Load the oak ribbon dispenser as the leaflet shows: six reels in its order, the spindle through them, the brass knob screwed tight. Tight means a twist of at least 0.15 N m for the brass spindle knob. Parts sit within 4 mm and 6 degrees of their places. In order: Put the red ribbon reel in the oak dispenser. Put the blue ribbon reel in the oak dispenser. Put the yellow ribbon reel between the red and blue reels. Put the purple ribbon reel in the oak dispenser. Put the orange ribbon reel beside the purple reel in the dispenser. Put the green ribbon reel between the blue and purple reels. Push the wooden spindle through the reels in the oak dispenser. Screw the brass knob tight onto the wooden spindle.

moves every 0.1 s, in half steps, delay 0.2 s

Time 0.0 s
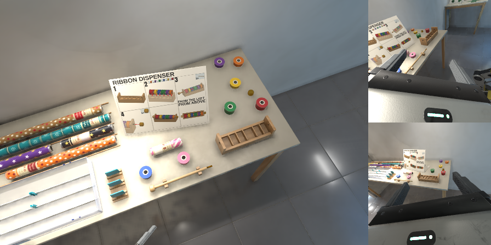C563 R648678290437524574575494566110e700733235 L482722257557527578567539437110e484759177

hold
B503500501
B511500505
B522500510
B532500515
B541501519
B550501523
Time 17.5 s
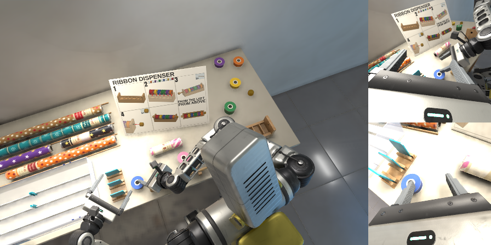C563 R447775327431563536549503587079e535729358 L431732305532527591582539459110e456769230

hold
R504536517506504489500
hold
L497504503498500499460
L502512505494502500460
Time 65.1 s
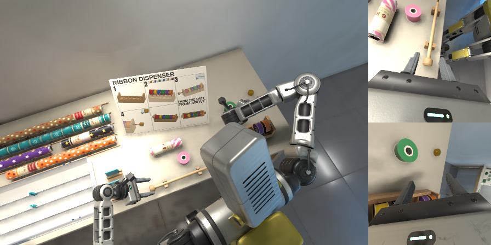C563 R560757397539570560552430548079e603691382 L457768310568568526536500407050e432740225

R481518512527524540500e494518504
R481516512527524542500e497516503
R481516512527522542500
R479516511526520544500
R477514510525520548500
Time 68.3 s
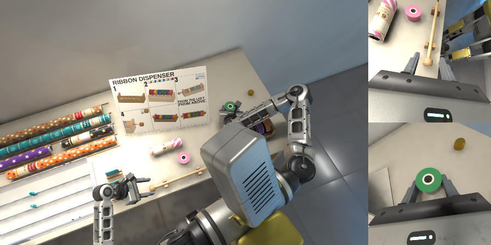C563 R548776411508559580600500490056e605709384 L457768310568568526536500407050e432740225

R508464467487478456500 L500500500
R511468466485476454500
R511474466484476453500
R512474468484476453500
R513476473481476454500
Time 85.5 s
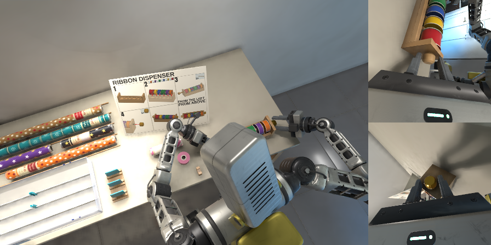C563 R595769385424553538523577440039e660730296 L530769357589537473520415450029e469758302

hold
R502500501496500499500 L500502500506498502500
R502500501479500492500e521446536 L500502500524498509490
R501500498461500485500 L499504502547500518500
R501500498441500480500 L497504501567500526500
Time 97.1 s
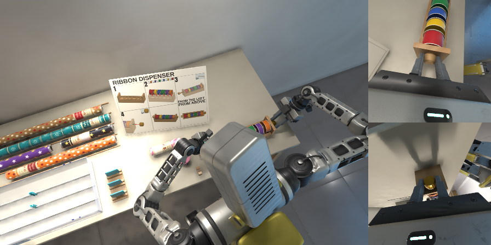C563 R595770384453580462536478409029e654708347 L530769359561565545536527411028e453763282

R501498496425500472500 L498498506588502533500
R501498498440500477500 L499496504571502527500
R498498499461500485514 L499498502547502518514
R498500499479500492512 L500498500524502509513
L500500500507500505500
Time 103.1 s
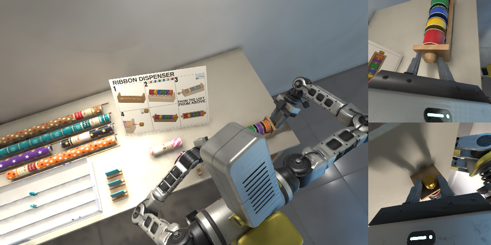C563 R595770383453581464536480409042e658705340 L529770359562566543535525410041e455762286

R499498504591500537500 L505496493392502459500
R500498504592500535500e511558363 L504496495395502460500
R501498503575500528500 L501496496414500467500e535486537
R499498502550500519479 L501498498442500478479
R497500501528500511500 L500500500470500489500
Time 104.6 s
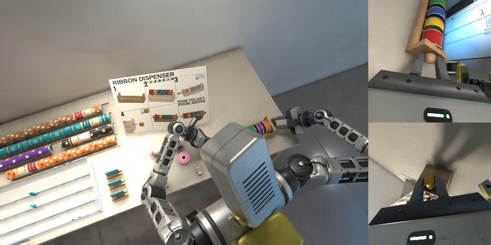C563 R595769384434574510533541415029e663702322 L530769358579561498533455417028e458758294

R501502496423500471500 L498502506588502533500
R501500496423500471500 L498502506588502533500
R501500496423500471500 L498500506588502533500
R501500496423500471500 L496500505588502533500
R500500496425500472500 L496498505590500534500
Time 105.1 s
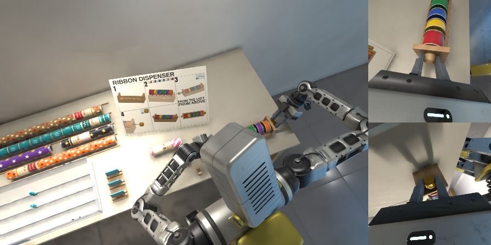C563 R595769383457576452534464413029e652710352 L530769359558561554534543416028e453765278

R500498496439500475500e442538562 L497496503573500528500e514530430
R500498496458500482500 L497496501550500521500
R501500496478500491500 L498496499527500513500
R501500496 L497498501511500504500
hold
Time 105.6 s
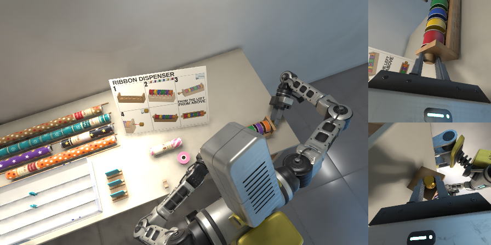C563 R595769383471548417521418446029e638719367 L530769360546529584516590460028e456772263

hold
R501500496500500500515
R500500496500500500512
R501500498
hold
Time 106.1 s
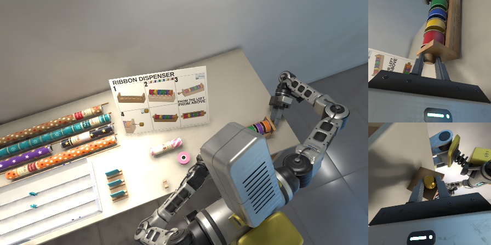C563 R595769383472546416520417447044e638719366 L530769359547528584515591461028e456772262

R500500500507500503500
R499500502530500511500
R499502502554500521500
R501502503575500528500
R500502504588500533500
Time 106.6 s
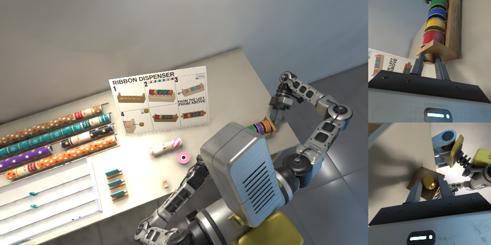C563 R595769383468557424525428435041e645715361 L530769359547528584515591462028e456772262

R499500504592500535500e567442380
R499500504593500536500
R498500506593500537500e540466366
R499498504585502535500
R499498502565502525500e516512401
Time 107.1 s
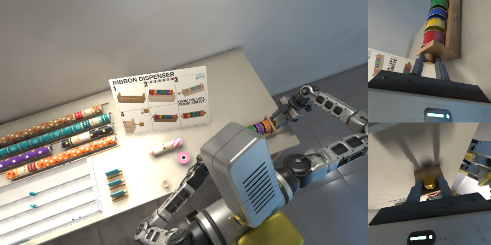C563 R595770384444582486537509407041e661701329 L530769359547528584515591462028e456773263

R499498502541502516460
R499500502519500507500
hold
hold
R502502501493500497500
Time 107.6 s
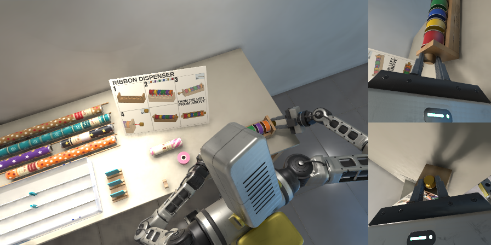C563 R595769384431569519531553421029e663704314 L530769359547528584515591462028e456772262

R502502501476500491500
R502502501457500484500
R503504499438500477500e486492589
R503504499427500472500
R503504497426500470500
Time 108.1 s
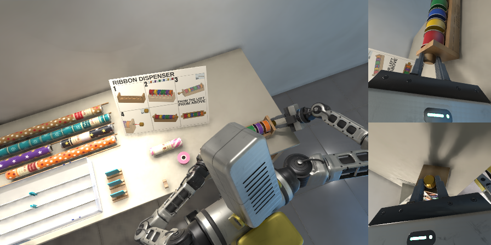C563 R595769384437577502534531411029e662701327 L530769359547527584515591462028e456773262

R503504497426500470500
R504504495424500469500
R504502495422500468500
R502502494422500468500
R502502494430500471500e435550576
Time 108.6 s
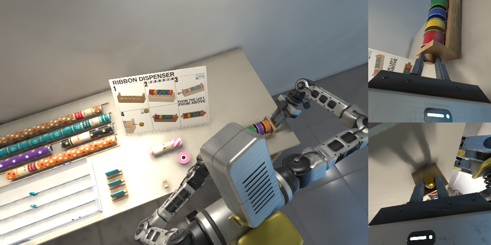C563 R595769384459574446533457416029e650711354 L530769359547527584515591462028e456773262

R502500494447500478500
R502500494465500485515
R502500494482500491513
hold
R501500498
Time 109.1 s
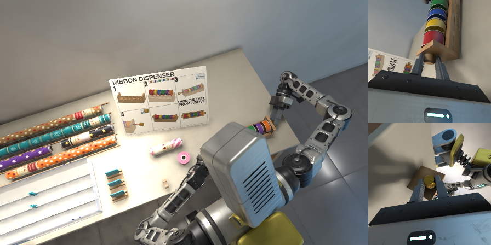C563 R595769383471547417521418446042e639719366 L530769359547528584515591462028e456772262

R500500500506500502500
R499502502528500511500
R499502502554500521500
R499502502575500528500
R499502504588500533500
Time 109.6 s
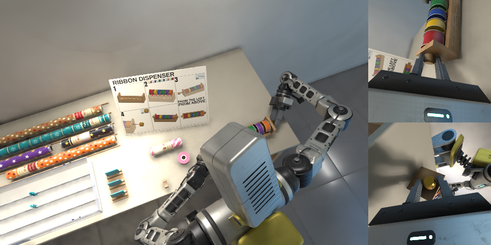C563 R595769383468557424525428436042e645715361 L530769359547528584515591462028e456772262

R500500504592500535500e568438378
R500498504593500536500
R498500506593500536500
R499498504586502533500e525490377
R499496504565502525500
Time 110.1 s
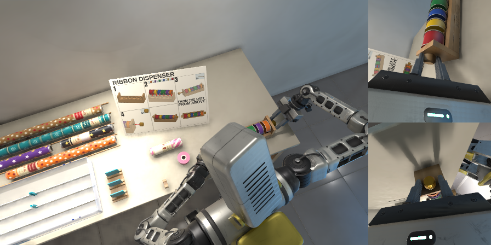C563 R595770384444581486537509407042e661700329 L530769359547527584515591462028e456772262

R499498502541500516460
R500500500519500507500
hold
hold
R500502500493500497500
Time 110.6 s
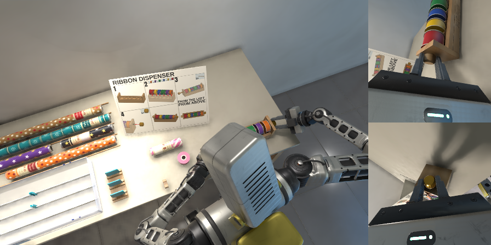C563 R595769384430569520531553421029e663702314 L530769359547527584515591462028e456773263

R500502500476500491500
R501502498455500483500
R501502498436500476500e485492591
R501502496427502472500
R501500496425502472500
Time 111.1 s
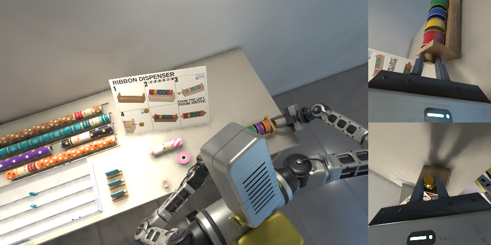C563 R595769384437578502535531411030e661700327 L530769359547527584515591462028e456773262

R501502496425500472500
R501504496425500473500
R502502494423502471500
R502502494423502471500
R502502494429500473500e435554576
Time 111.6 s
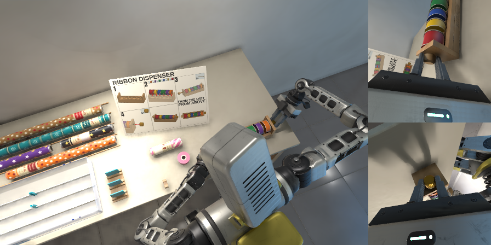C563 R595769384459574446533457416029e650711354 L530769359547527584515591462028e456773262

R502500494447500478500
R501498496467500485500
R501500496483500494500
hold
hold
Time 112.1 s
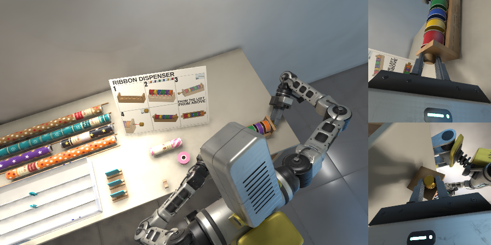C563 R595769383471547417520418447029e638720366 L530769359547527584515591462028e456772262

R501502496500498500514
R501502496500498500512
R499500497500500500500
hold
R500500500509500504500
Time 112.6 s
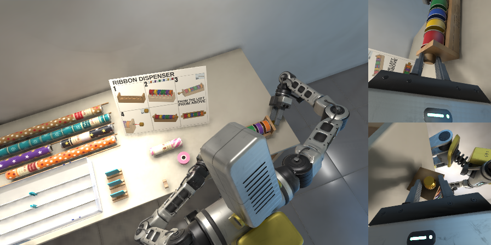C563 R596769383471546416520417448041e638720366 L530769359547527584515591462028e456772262

R499502502534500513500
R499502502562500523500
R499502502586500533500
R499500504592500535500
R499498504573500528500e550446408
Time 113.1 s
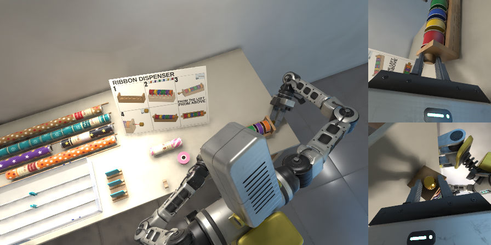C563 R595770383464567435530442424041e650711354 L530769359547527584515591462028e456772262

R499498504547500518460
R499500502522500509500
hold
hold
hold
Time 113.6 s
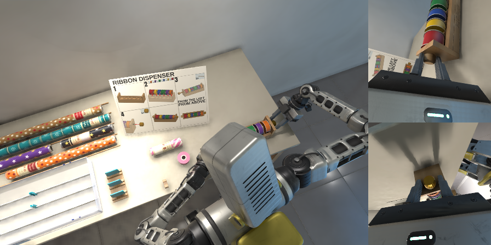C563 R595770383450582472536490407041e658702340 L530769359547527584515591462028e456772262

hold
hold
hold
R501500498493500497500
R501500498476500491500
R501500496455500483500
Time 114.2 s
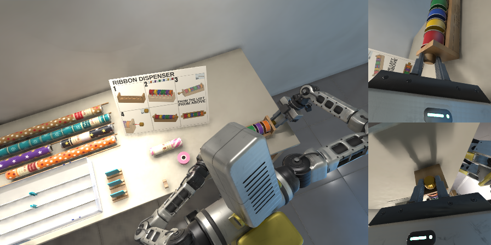C563 R595770384449582472536490407029e658702340 L530769359547527584515591462028e456772262

R501500496440502477500
R501498496431502474500
R501500496427500472500
R502502494433500474500
R503504493448500480500
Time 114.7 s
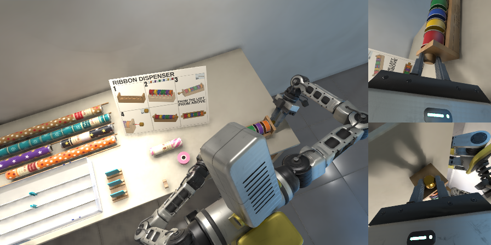C563 R595769384464567435530442424029e646715359 L530769359547527584515591462028e456772262

R502506490467498485500
R502504490486498492500
hold
hold
R501504492498500499515
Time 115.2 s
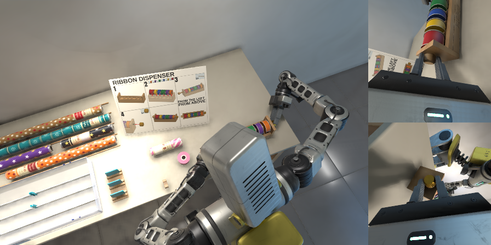C563 R595769384471546416520418447029e638721366 L530769359547527584515591462028e456772262

hold
hold
R500500500
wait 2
R505496508509500504504 L497500501500498500520
R511492515519500507500
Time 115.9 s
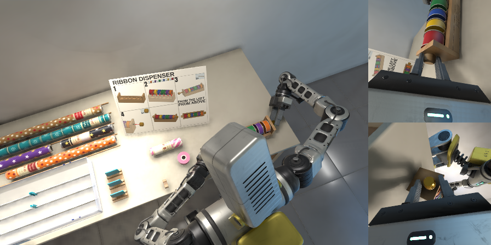C563 R596769383471546416520417448044e638721366 L530769359547527584515591462028e456772262

R517488522528500511500 L497500501500500500500
R524484526534500513500 L498500499
R529478526538500512500 L496500494494500498500
R528476523538500512500 L490496486489500496500
R527476519536500514500 L481490476483500494500
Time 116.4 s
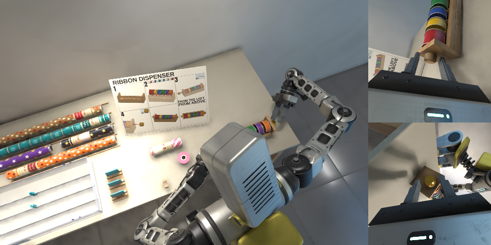C563 R600766388466561428527433431048e645715361 L529769359547528584515591462048e456772262

R525478514534500513500 L477488470479500492500
R518484509522500509500 L475486469478500491500
R509492505511500504500 L475482471476500491500e461468502
R503498503 L476482474476500491500e462466505
L479484477479500492500
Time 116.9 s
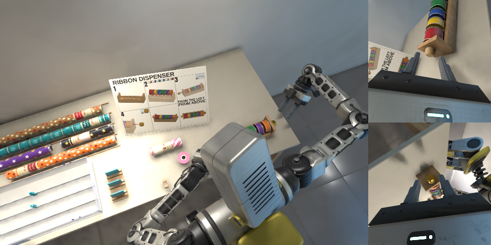C563 R606761392459575448533458415048e651709353 L523765352549539578521582446048e447766261

R500498500500500500500 L484488485487500495500
R500500500 L492492493493500497500
hold
hold
hold
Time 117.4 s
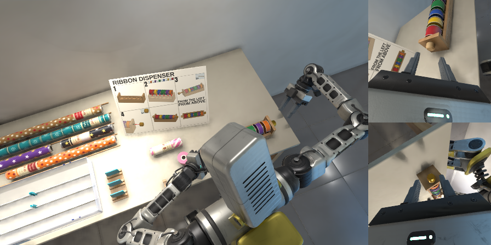C563 R606760392459575448533460415048e651709353 L519762348551547572526572435048e442761261

hold
hold
hold
hold
hold
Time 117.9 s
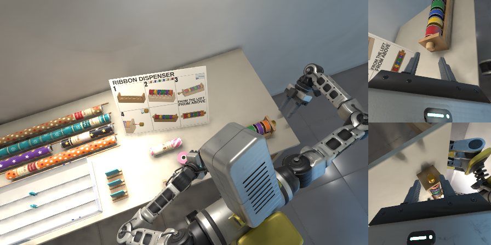C563 R606760392459575448533460415048e651709353 L519762348551547572526572436048e442761261

hold
hold
hold
hold
hold
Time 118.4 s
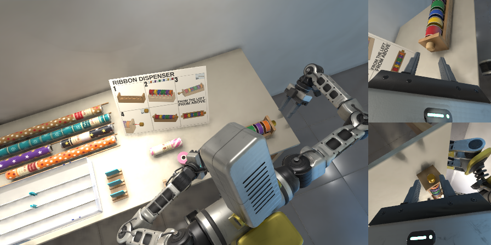C563 R606760392459575448533459415048e651709353 L519762348551546572526572436048e442761261

done
